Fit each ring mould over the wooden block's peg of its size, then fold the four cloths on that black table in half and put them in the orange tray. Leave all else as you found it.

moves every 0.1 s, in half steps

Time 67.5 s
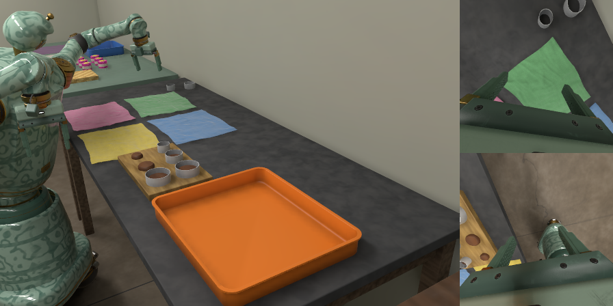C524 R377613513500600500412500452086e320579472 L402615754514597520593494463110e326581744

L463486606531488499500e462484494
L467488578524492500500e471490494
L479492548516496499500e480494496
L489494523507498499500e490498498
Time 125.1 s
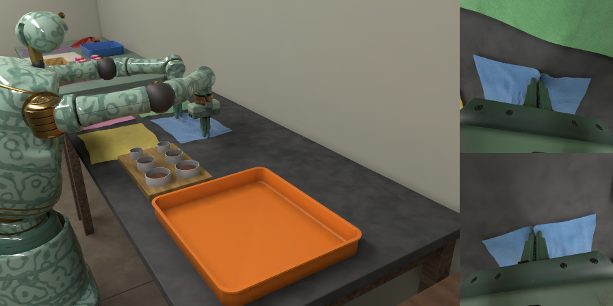C524 R474651624500600500413500450003e446591557 L443649678500600500587500550003e371597689

R500502500 L500504503
R500496500 L500498503
R499486499 L501488504
R497478500 L501478501
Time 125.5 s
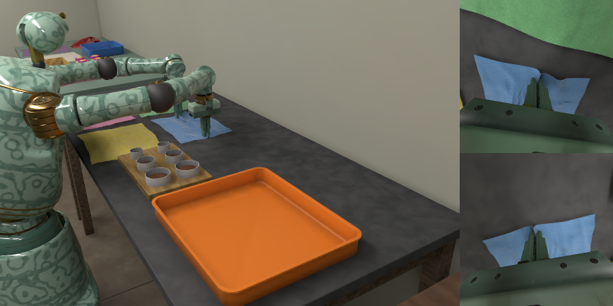C524 R474650624500600500413500450003e446590556 L443648679500600500587500550003e371597689

R497470500 L499470499
R500466500 L499468499e499488499
R500460500 L500462500e500486497
R497456500 L499456499
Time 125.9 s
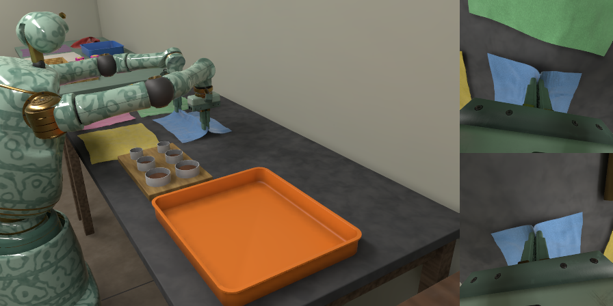C524 R474642624500600500413500450003e446586557 L443641679501600500587499550003e371593689

R497450500 L499450499
R499446499 L499446499
R499444499 L500444500
R499444499 L499444501
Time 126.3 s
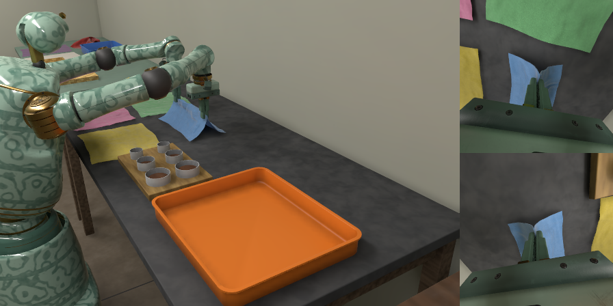C524 R474631624500600500413500450003e444579557 L443630679501600500587499550003e372586687

R497442500 L497442500
R494442500 L497442497
R489444494 L491444492
R482450489 L481448490
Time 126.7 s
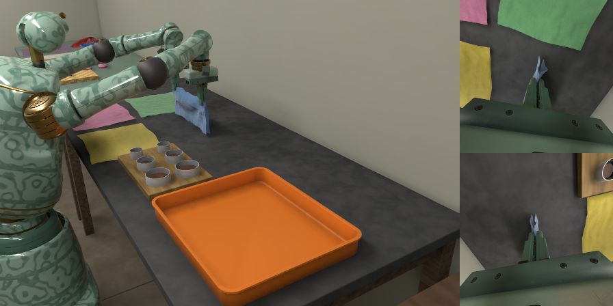C524 R473618623500600500413500451003e442572558 L442617678501600500587499550003e371578685

R471456483 L471454486
R463460477 L463462480
R458468474 L457468476
R455474473 L453474475
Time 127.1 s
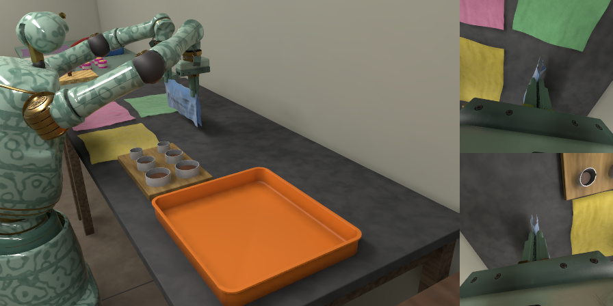C524 R466610619500600500413500451003e442566551 L435609674501600501587499550003e366573689

R452480473 L452480473
R451484472 L451484472e476502524
R452484470e505500463 L449486473
R452488470e505502469 L449488473
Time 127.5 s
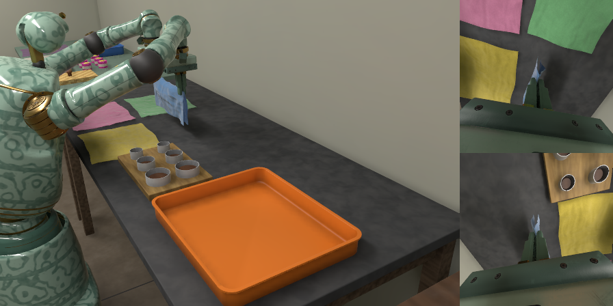C524 R455606613500600501413500451003e443564542 L424605668501600500587499550003e360572695

R449492470 L448490472
R449490470499500499500 L449490470501500501500
R451490472 L451490472
R453490472 L453490475
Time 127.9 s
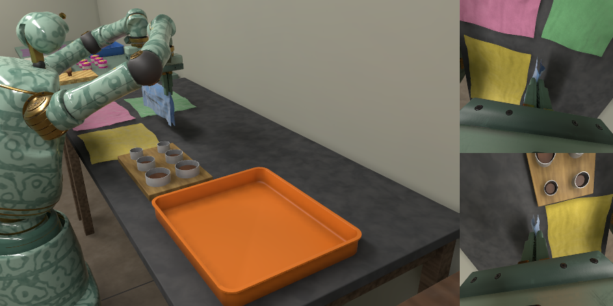C524 R444604607501600500413501451003e443564535 L413603661501600501587499550003e356572699

R459492475 L456492478
R463492477 L460492479
R466494480 L466492483
R471494483 L471494483
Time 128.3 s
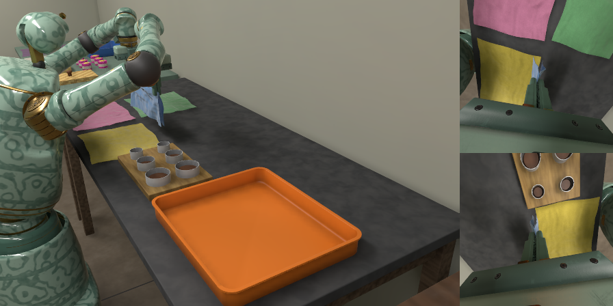C524 R437603602500600500413500451003e442563531 L406601657501600500587499550003e353572701

R477494486 L477496486
R481496488 L479496489
R484498491 L482496492
R488498492 L488496495
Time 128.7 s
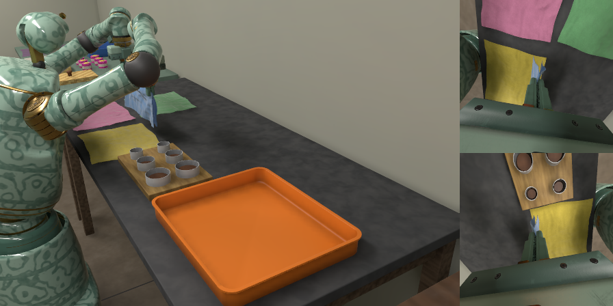C524 R431602599500600500413500451003e442563529 L400601654501600500587499550003e352572701

L495498497
R499498499
hold
hold
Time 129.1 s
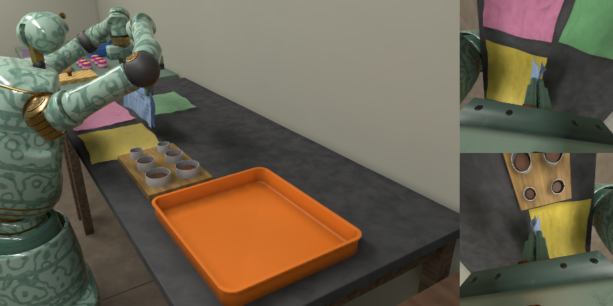C524 R431602599500600500413500451003e442563529 L400600654501600500587499550003e352572701

hold
hold
hold
hold
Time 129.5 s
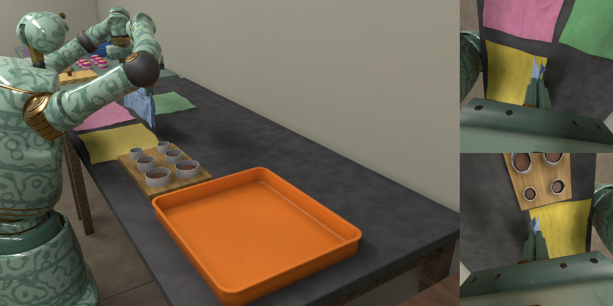C524 R431602599500600500413500451003e442563529 L400600654501600500587499550003e352572701

hold
hold
hold
hold
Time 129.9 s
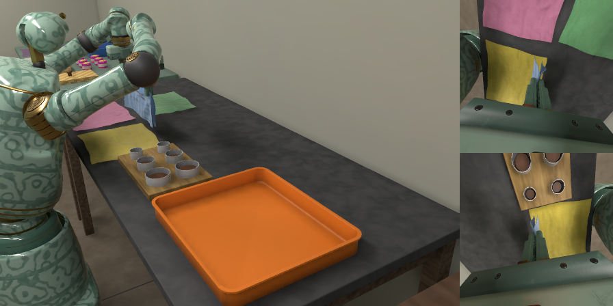C524 R431602599500600500413500450003e442563529 L400600654501600500587499550003e352572701

hold
B500498500
B500494500
B499489500
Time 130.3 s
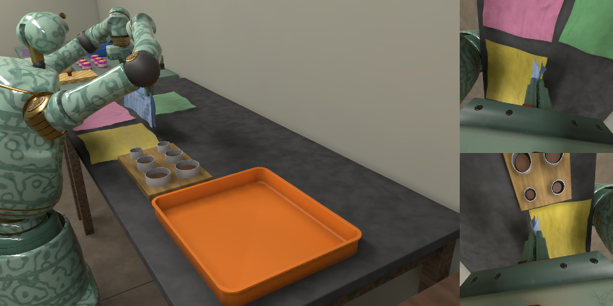C524 R431602598500600500413500450003e443563528 L400601653501600500587499550003e352572700

B499483500
B499478500
B499472500
B499467501
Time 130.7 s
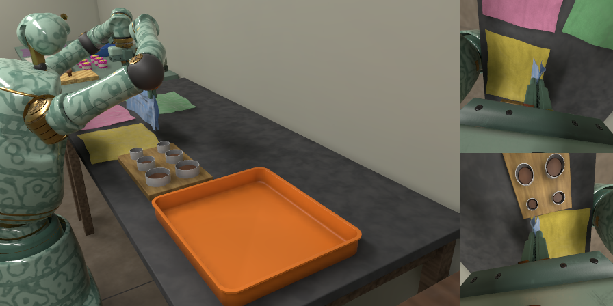C524 R435602590500600500413500451003e447563519 L405601645501600500587499550003e357572692

B499462501
B498457500
B498454500
B498449500
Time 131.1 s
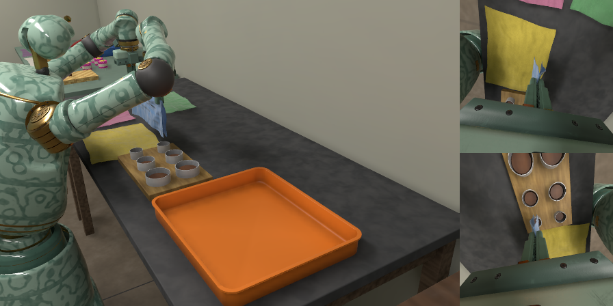C524 R444602573500600500413500450003e456563503 L413600628501600500587499550003e365572676

B498445500
B498442501
B497440501
B497437501
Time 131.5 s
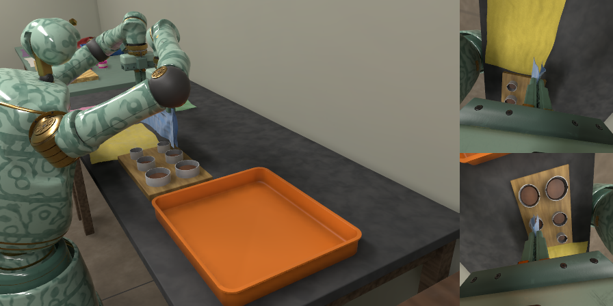C524 R455602554500600500413500450003e468563481 L423601609501600500587499550003e377572653

B497434500
B498433500
B498432501
B497432501
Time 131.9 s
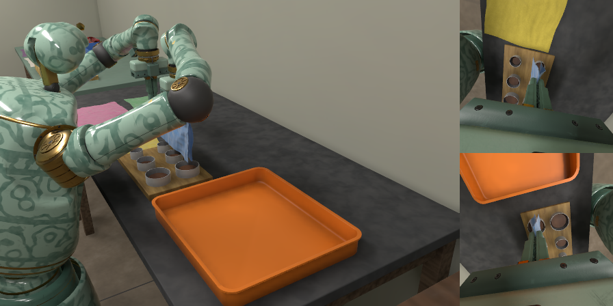C524 R470602525500600500413500450003e482563455 L439601580501600500587499550003e391572627

L497498500 B497432500
B497432500
B497433500
B497433500
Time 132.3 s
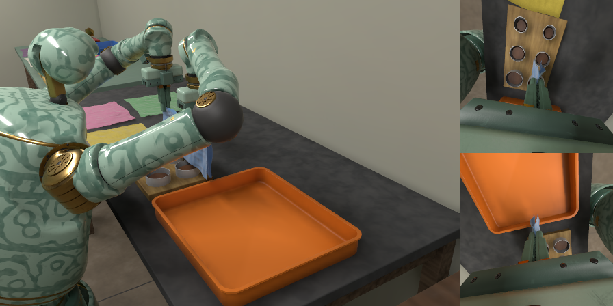C524 R484602499500600500413500450003e496563429 L453600553501600500586499550003e404572601

B498435501
B498437501
B497439500
B497443500
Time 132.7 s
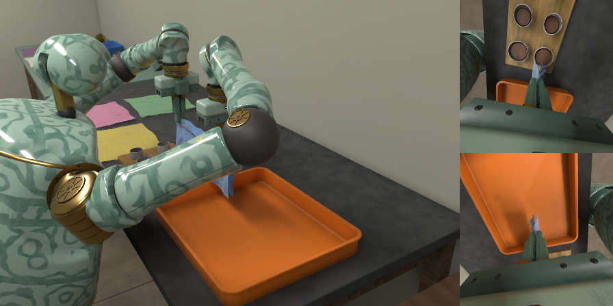C524 R498602474500600500413500450003e509563404 L466601528501600500586499550003e418572576

B498447500
B498449501
B498453501
B499459500
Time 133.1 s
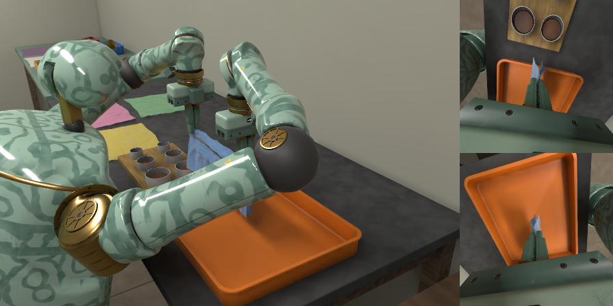C524 R508602454500600500414500450003e520563384 L477600508501600500586499550003e428572556

B499464500
B499467500
B499473500
B499479500
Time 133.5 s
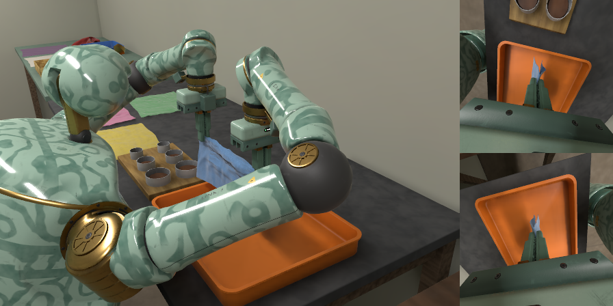C524 R515602441500600500414500450003e527563371 L484600495501600500586499550003e435572543

B499484500
B499489500
hold
hold
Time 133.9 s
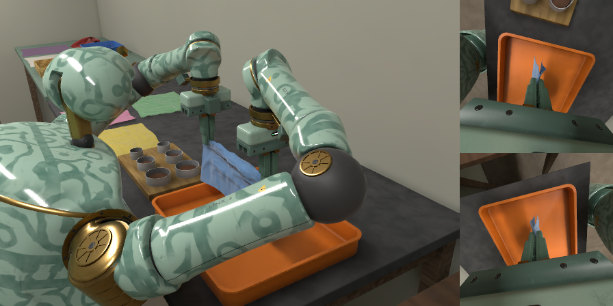C524 R518602436500600500414500450003e530563367 L486600491501600500586499550003e437572538

hold
hold
hold
hold
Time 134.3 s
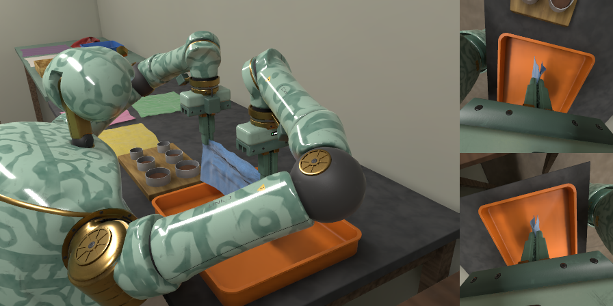C524 R517602437500600500414500450003e529563367 L486600491501600500586499550003e437572539

hold
hold
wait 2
R499504499 L499504499
R497510497499500501500 L497510497499500501500
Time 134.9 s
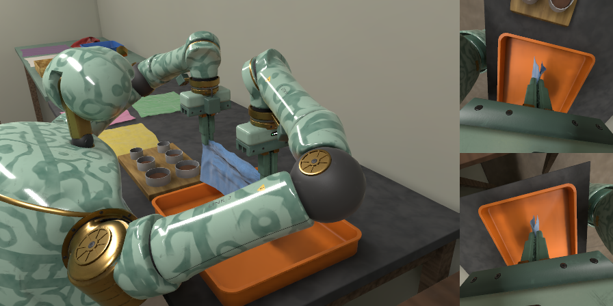C524 R517602437500600500414500450003e530563367 L486601491501600500586499550003e438572539

R496518496 L497516497
R495522494499500501500 L496522498500500503500
R495528494498500504500 L496528496498500504500
R495534494 L495534494498500504500
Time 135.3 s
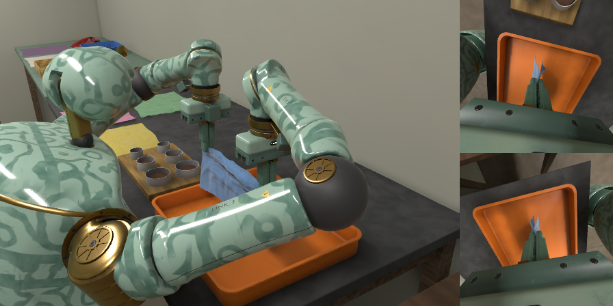C524 R517606436498600499414498450003e531567366 L485605491499600499586501551003e438576539

R495540491497500503500 L495540494498502504500
R495542491496500504500 L497542494497502505500
R502544496495502507500 L503542497497500505500
R508544500495500507500 L508542503497500508500
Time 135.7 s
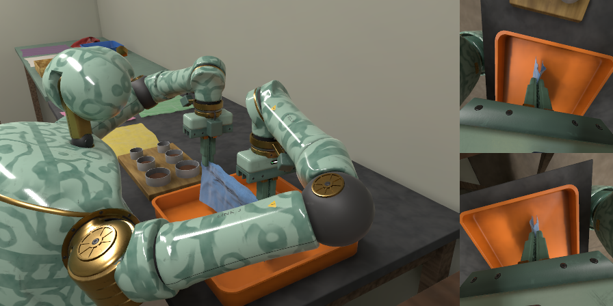C524 R516617435494600496413493450003e533572366 L485615490495600497586506550003e440583540

R515540505497500508500 L515540508495500510500
R521536511495500510500 L521536511494500508500
R526532514494500508500 L526532514494500508500
R527530516494500508500 L527530516495500510500
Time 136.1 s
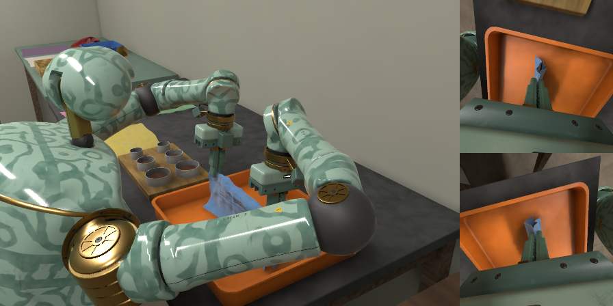C524 R521626437487599493414485451003e534577369 L490624492487599492586515549003e442587540

R527530516495500510500 L527528516495500510500
R527528516495500510500 L527528516497500508500
R527528516495500510500 L527528516495500507500
R529526517495500507500 L527528516494500508500
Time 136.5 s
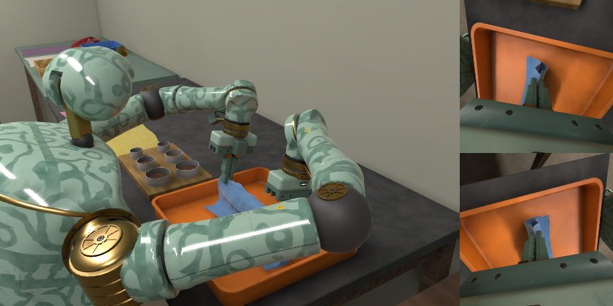C524 R527632441479597488416476452003e535580374 L497631496480597489584523549003e445589537

R529526517495500507500 L529528517495500510500
R529526517495500510500 L532526517494500508500
R529524517495500510500 L532524517495500507500
R530522519495500507500 L530522516495500507500
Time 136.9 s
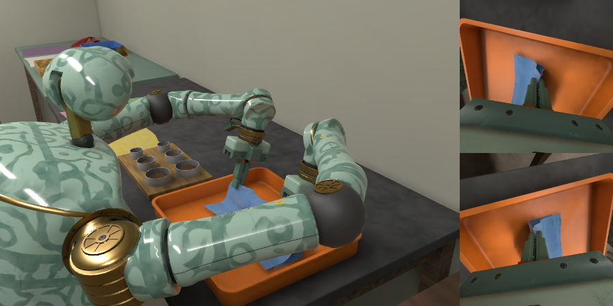C524 R534638444473595485418469453003e535583381 L503637500473595484582531547003e450591533

R529520517497500505500 L529520514495500507500
R526518517497500505500 L527518516497500505500
R525516516497500505500 L526516514498500504500
R523514514497500505500 L525512513498500504500
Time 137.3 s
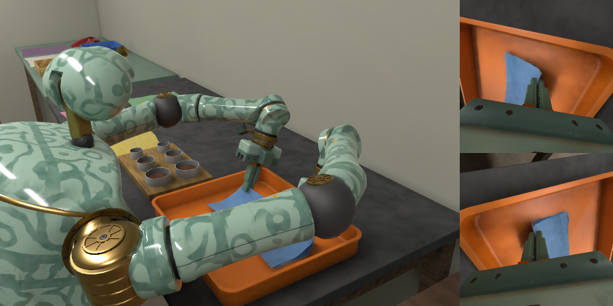C524 R540643448468593482419463454003e534585390 L510641504468593482581536546003e456591527

R522512513497500505500 L523512511498500504500
R519510512498500504500 L521510511498500504500
R515508511500500503500 L516510509497500503500
R514506509499500501500 L515506508497500503500
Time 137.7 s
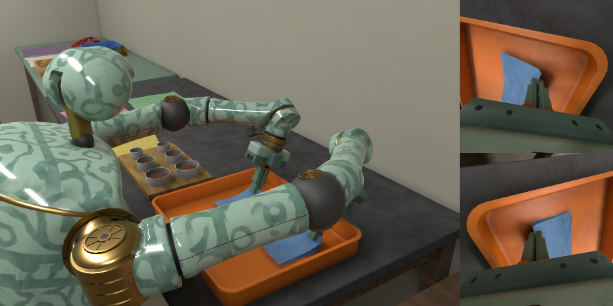C524 R545645451465592480421460454003e532587397 L515644506465592480579540546003e461592521

R512506508499500501500 L514506506
R511506506499500501500 L512504505500500503500
R508504503499500501500 L508504503
R505502503 L505502503
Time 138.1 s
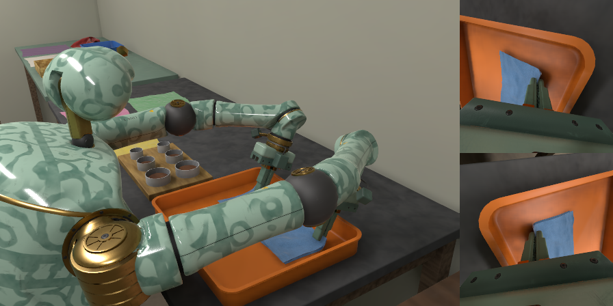C524 R548647452464591479421458455003e530588402 L517645508463591479578542545003e465592514

hold
hold
hold
hold
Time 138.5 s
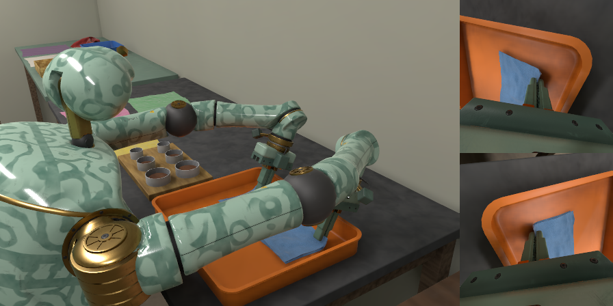C524 R548647453464591479421458455003e530588402 L518645508463591479579542545003e466593514

R499500499500500503521 L499498499500500500522
hold
R500498500500500500500
hold
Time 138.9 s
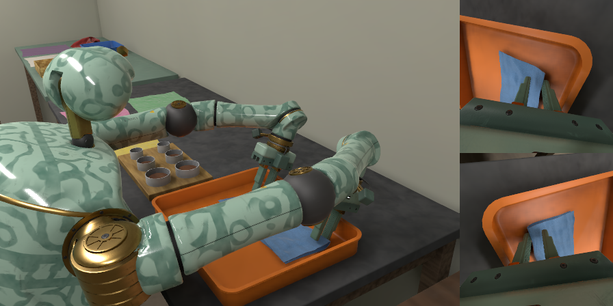C524 R548647453463591479421458455024e530588403 L518645508463591479579542545025e466593514

hold
hold
R500494500501500499500 L501494501500500497500
R501486501502500496500 L503488503
R505478503502500496500 L504480502502500496500
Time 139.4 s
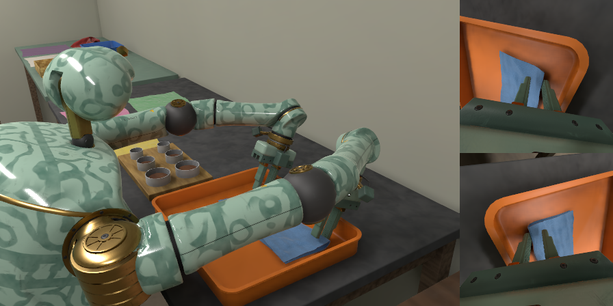C524 R549645453465591480421459455024e530587402 L518644508465591479579541545025e465592514

R507474505503500495500 L506474500505500493500
R505468503505500490500 L505466503506500492500
R503460500506500489500 L500458503506500489500
R493454495509500486500 L489454497506500486500e471480545
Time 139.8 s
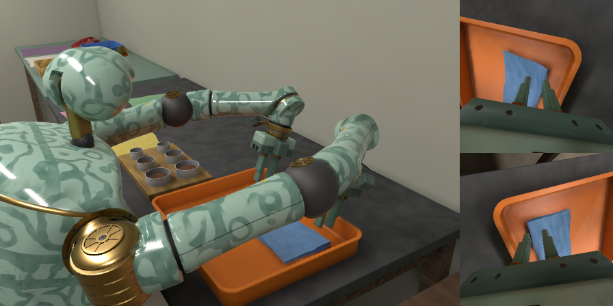C524 R550638454471594484418467453024e530583400 L519636509472594484582533547025e463587517

R482450489509500484500 L479452489508500485500
R470450481509500484500 L468450483511500482500
R458454474511500482500 L455454476511500482500
R444464467509500484500 L441466470509500484500
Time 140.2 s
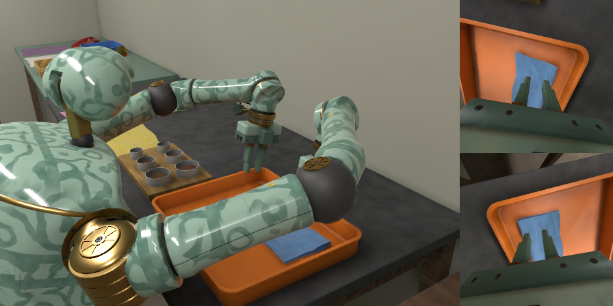C524 R542628449484598491415482451024e533576386 L511626504485598491585518549025e453583529

R433476461508500485500 L431476462509500486500
R426488456506500486500 L424488458508500491500
R422496452506500489500 L419496454506500492500e463522533
R420502453505500493500 L417502456505500493500
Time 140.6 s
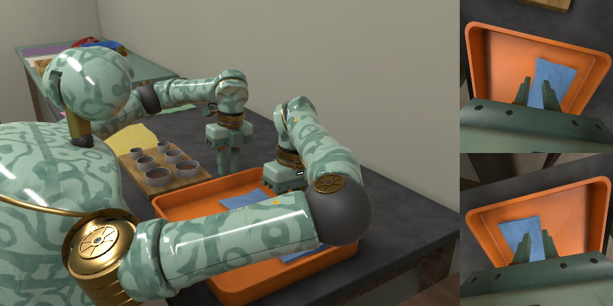C524 R526626440494600497413494450024e534575370 L495624495494600497587506550025e443585539

R422506455503500495500 L420506456503500495500
R430508458502500496500 L429506459502500496500
R438508464502500496500e501514483 L437506465503500497500
R451506472502500496500 L448506472501500499500
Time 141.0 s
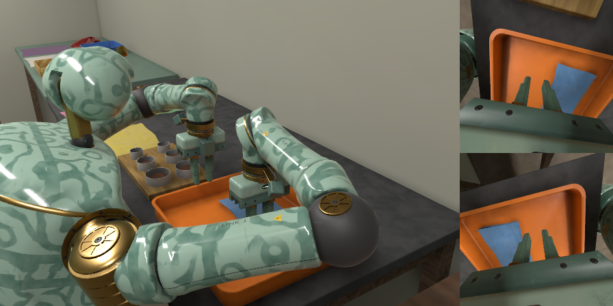C524 R513627432498600499413498450024e534577363 L482625487499600499587501550025e438589542

R460504477500500497500 L457506476501500499500
R471502483 L470504484
R479502489500500500500 L479502489500500500500
hold
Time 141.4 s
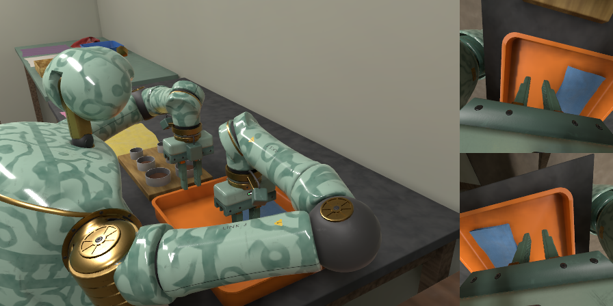C524 R506628428500600500413500450024e534578362 L474626483501600500587500550025e438591543

R496500498 L497500497
hold
hold
hold
B500503500
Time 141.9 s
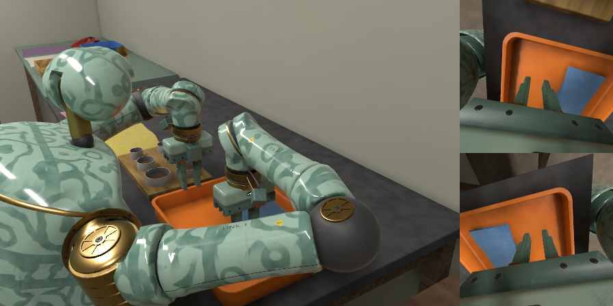C524 R505628428500600500413500450024e534578362 L474626483500600500587500550025e438591543

B500508500
B500515500
B500521500
B499526500
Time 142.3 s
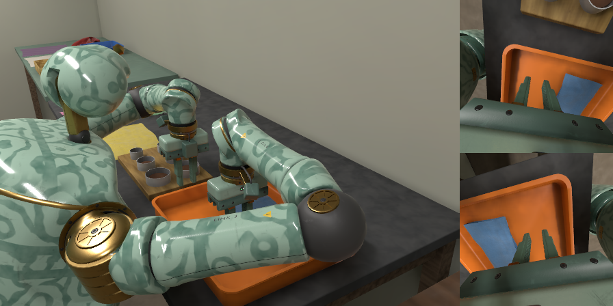C524 R502628435500600500413500450024e531578367 L471626490500600500587500550025e435591548

B499532500
L497498500 B500537499
R499498501 B500542499
B499546500
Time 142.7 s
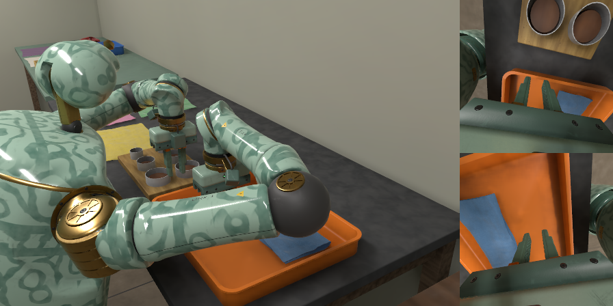C524 R493628449500600500413500450024e523578380 L462626504500600500587500550025e426591561

B499551500
B499555500
B499560499
B499562499
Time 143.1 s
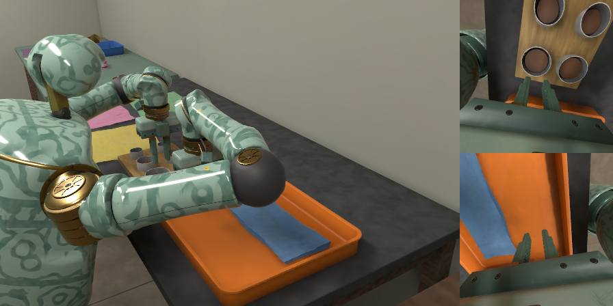C524 R480628470500600500413500450024e510578401 L449626525500600500587500550025e414591582

B499565500
B499568500
B499568499
B499570499
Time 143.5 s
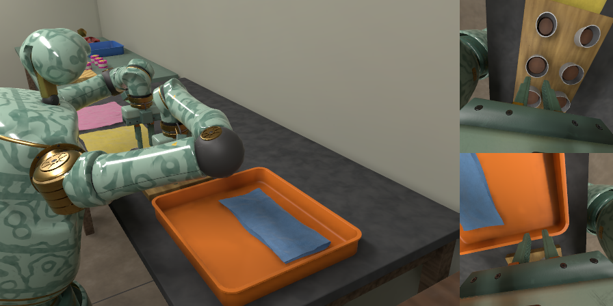C524 R464628496500600500413500450024e494578426 L433626551500600500587500550025e399591607

B499570500
B499571500
B499570499
B499570499
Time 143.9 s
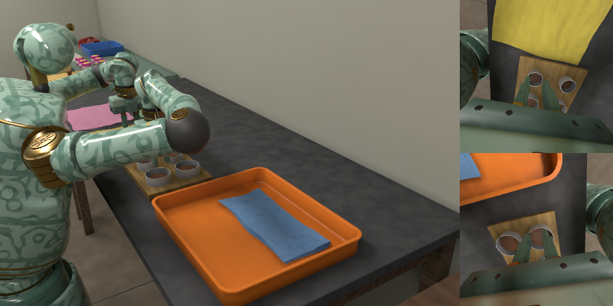C524 R448628523500600500413500451024e478578453 L417626578500600500587500550025e383591634

B499568500
B499566500
B500564499
B500562499
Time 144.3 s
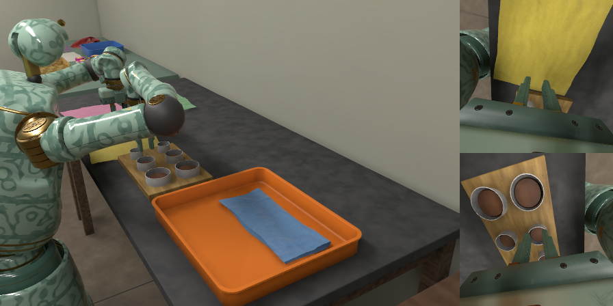C524 R433628548500600500413500451024e463578478 L402626603500600500587500549025e368591659

B499559500
B499555500
B499550500
B499546499
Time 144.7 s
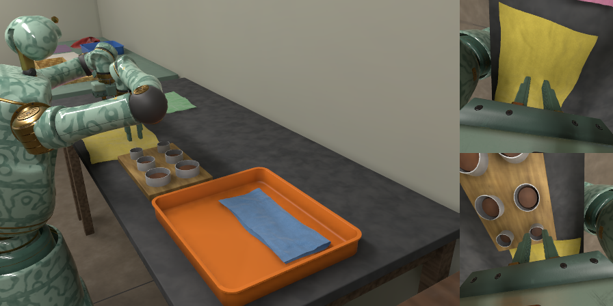C524 R422628566500600500413500451024e450578499 L391626621500600500587500549025e355591681

B499541499
B500537500
B500531500
B500525500
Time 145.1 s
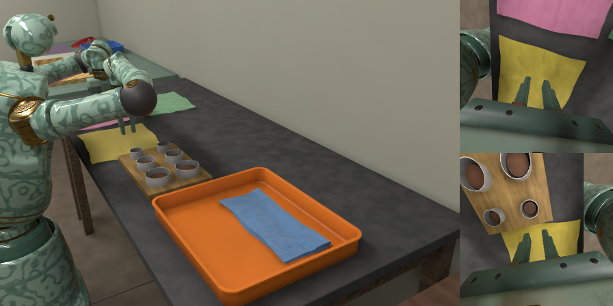C524 R413628581500600500413500451024e441578513 L382626636500600500587500549025e347591695

B499520500
B499514500
B500508500
hold
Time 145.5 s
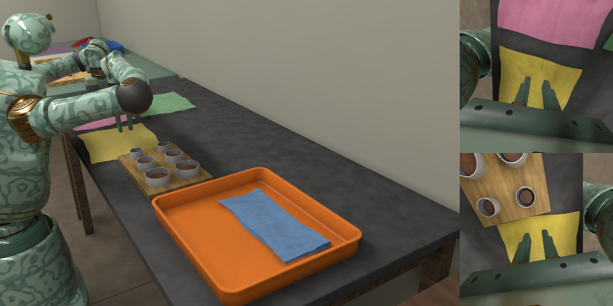C524 R410628586500600500413500451024e438578518 L379626641500600500587500549025e343591700

hold
hold
hold
hold
R499506501500500500532 L500506500500500500532
